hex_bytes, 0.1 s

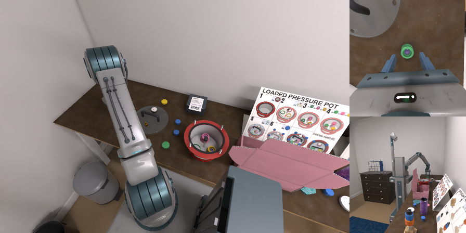R -345 696 630, -2 100 -1, -66 -2 -75, 63. Base. Head -68 50. Camera 767, 0 77 64, 100 -1 0

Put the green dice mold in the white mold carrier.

8008008008008008006C3800800800800800
